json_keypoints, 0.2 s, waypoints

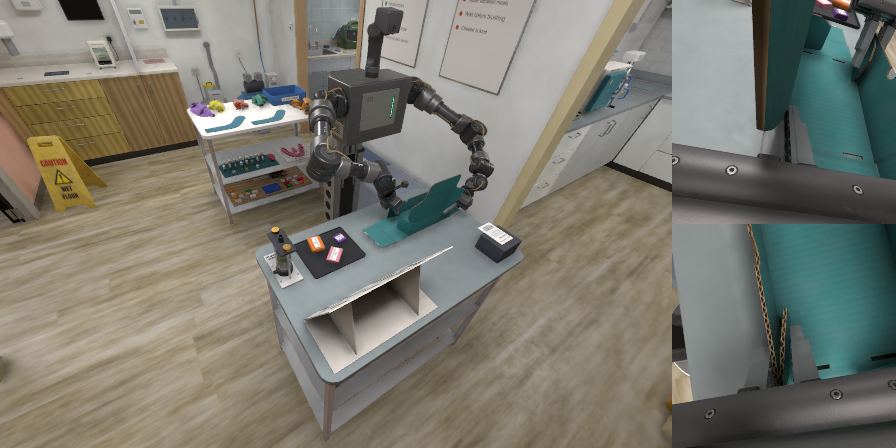R 441 -97 861, 1 50 -87, 100 2 2, 14. L 572 80 880, 2 -91 -41, -100 -3 2, 2. Base. Camera 1121 -905 1659, -61 43 -66, 54 84 4
{"right": {"points": [439.8, -156.6, 965.1, 423.5, -97.0, 860.8, 457.9, -96.1, 861.7]}, "left": {"points": [569.7, 189.1, 929.4, 560.9, 79.4, 880.3, 583.3, 80.1, 879.9]}, "base": [0.0, 0.0, 0.000]}

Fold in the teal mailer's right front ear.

{"right": {"points": [440.5, -229.3, 964.8, 402.6, -169.6, 860.3, 480.5, -167.6, 862.2]}, "left": {"points": [568.0, 187.9, 927.3, 560.6, 77.7, 879.5, 580.6, 78.2, 879.2]}, "base": [0.1, 0.0, 0.000]}
